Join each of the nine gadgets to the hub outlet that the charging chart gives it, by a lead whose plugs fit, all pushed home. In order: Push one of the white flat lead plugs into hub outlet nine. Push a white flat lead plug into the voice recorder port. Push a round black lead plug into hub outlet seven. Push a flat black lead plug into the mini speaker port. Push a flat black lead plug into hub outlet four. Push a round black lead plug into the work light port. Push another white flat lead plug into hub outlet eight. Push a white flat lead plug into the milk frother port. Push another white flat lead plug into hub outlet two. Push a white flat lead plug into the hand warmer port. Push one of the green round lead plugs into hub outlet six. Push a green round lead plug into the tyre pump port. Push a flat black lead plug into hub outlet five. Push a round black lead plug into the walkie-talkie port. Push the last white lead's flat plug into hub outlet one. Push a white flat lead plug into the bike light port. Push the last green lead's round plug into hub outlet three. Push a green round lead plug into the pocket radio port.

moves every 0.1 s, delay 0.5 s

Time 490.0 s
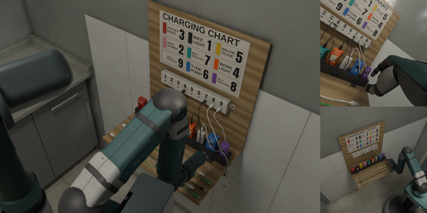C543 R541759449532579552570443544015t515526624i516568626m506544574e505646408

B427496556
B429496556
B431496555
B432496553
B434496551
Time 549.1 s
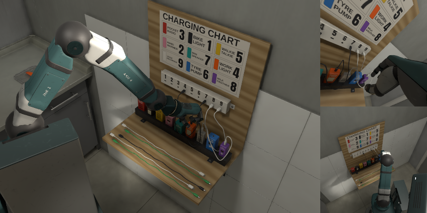C543 R530726471520597511595478520015t515526624i515568625m506543574e440613440

B493500509
B481500523
R501500499 B468499539
B456498553
R501500499 B448497563
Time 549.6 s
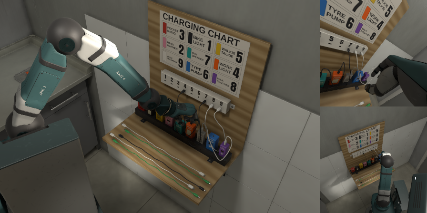C543 R526724470518597517597480512015t515526624i515568625m506543574e436611439

R500500501 B442496569
B441496569
B444497566
B450497559
B458498550
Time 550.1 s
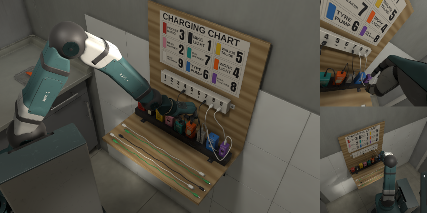C543 R526724473516597518595480522015t515526624i515568625m506543574e440611433

B469499536
R500500500 B483499519
hold
R498500501
hold
